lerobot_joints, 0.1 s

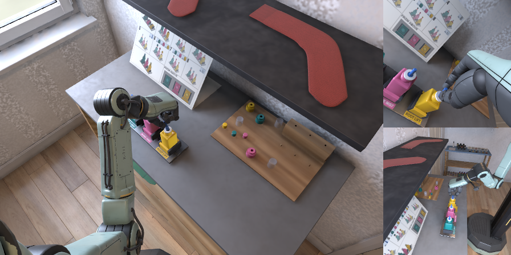R joints -59 13 116 -33 -100 30, 434 380 164, 9 -10 -99, 98 20 7, 0, tips 20 45 148, 22 67 150, 8 54 78, -13 51 69. Torso joints 694. Base. Camera 237 -91 888, 30 46 -83, 83 -56 -1
{"j1.pos": -58.8, "j2.pos": 13.1, "j3.pos": 115.7, "j4.pos": -33.4, "j5.pos": -100.2, "j6.pos": 30.4, "grip.pos": 0, "thumb_x.pos": 19.7, "thumb_y.pos": 44.8, "thumb_z.pos": 148.3, "index_x.pos": 21.8, "index_y.pos": 67.3, "index_z.pos": 149.9, "middle_x.pos": 8.4, "middle_y.pos": 53.6, "middle_z.pos": 78.2, "ring_x.pos": -13.4, "ring_y.pos": 50.8, "ring_z.pos": 68.9, "t1.pos": 694.1, "forward.pos": 0.0, "left.pos": 0.0, "turn_left.pos": 0.0}

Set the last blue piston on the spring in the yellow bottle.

{"j1.pos": -56.7, "j2.pos": 11.2, "j3.pos": 118.2, "j4.pos": -29.0, "j5.pos": -97.8, "j6.pos": 32.5, "grip.pos": 0, "thumb_x.pos": 20.6, "thumb_y.pos": 51.2, "thumb_z.pos": 146.4, "index_x.pos": 22.7, "index_y.pos": 61.1, "index_z.pos": 147.9, "middle_x.pos": 8.4, "middle_y.pos": 53.5, "middle_z.pos": 78.1, "ring_x.pos": -13.4, "ring_y.pos": 50.8, "ring_z.pos": 68.8, "t1.pos": 694.1, "forward.pos": 0.0, "left.pos": 0.0, "turn_left.pos": 0.0}
